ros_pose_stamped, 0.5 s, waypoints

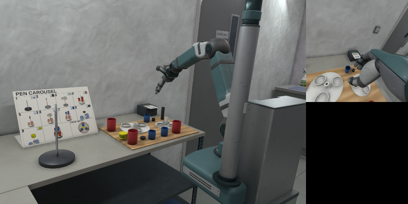R 723 -86 269, 32 31 -90, 78 -62 6, 38, tips 15 21 124, 21 73 125, 4 74 125. Camera -502 788 564, 80 -55 -24, -55 -83 7
pose: {position: {x: 0.7227, y: -0.0857, z: 0.2694}, orientation: {x: -0.875, y: -0.428, z: -0.217, w: 0.070}}
gripper: {position: 0.0378}
thumb: {thumb_x: 0.0152, thumb_y: 0.0206, thumb_z: 0.1242}
index: {index_x: 0.0211, index_y: 0.0732, index_z: 0.1253}
middle: {middle_x: 0.0042, middle_y: 0.0736, middle_z: 0.1252}

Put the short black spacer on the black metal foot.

pose: {position: {x: 0.8445, y: -0.1656, z: 0.1313}, orientation: {x: -0.889, y: -0.355, z: -0.281, w: 0.064}}
gripper: {position: 0.0380}
thumb: {thumb_x: 0.0154, thumb_y: 0.0207, thumb_z: 0.1243}
index: {index_x: 0.0210, index_y: 0.0734, index_z: 0.1253}
middle: {middle_x: 0.0042, middle_y: 0.0730, middle_z: 0.1257}
